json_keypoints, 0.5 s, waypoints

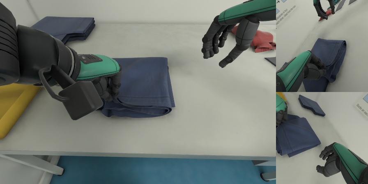R 524 -189 901, -1 0 -100, 87 50 0, 26, tips 14 26 125, 20 67 125, 4 67 126, -13 68 121, -28 70 109. L 460 67 833, 10 0 -100, -81 58 -8, 0, tips 15 -40 125, 21 -51 126, 4 -50 125, -12 -47 122, -28 -49 109. Base. Head 0 26. Camera 261 0 1073, 66 0 -75, 0 -100 0
{"right": {"points": [525.3, -189.6, 1021.1, 504.4, -200.8, 901.2, 544.5, -177.8, 901.0], "thumb": [14.5, 26.1, 124.9], "index": [20.5, 67.5, 125.1], "middle": [4.0, 67.3, 125.6], "ring": [-12.7, 67.7, 121.4], "little": [-27.8, 70.0, 109.4]}, "left": {"points": [449.0, 67.2, 952.7, 452.3, 73.0, 832.5, 468.6, 61.4, 834.0], "thumb": [14.6, -40.1, 124.9], "index": [21.4, -51.1, 125.9], "middle": [3.5, -50.1, 125.4], "ring": [-12.4, -47.0, 122.1], "little": [-27.9, -49.0, 109.4]}, "base": [0.0, 0.0, 0.000], "head": [0.001, 0.449]}

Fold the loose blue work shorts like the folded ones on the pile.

{"right": {"points": [525.3, -189.7, 1021.0, 504.3, -201.0, 901.1, 544.7, -177.8, 900.9], "thumb": [14.4, 26.3, 124.9], "index": [20.5, 68.1, 125.6], "middle": [3.9, 67.8, 125.7], "ring": [-12.7, 67.8, 121.4], "little": [-28.2, 69.9, 109.6]}, "left": {"points": [447.1, 68.5, 948.4, 450.0, 74.5, 828.2, 466.3, 63.0, 829.7], "thumb": [16.6, -54.1, 117.9], "index": [20.4, -46.1, 122.4], "middle": [4.0, -52.7, 123.4], "ring": [-12.9, -54.5, 122.1], "little": [-28.9, -57.0, 109.9]}, "base": [-0.1, 0.0, 0.000]}
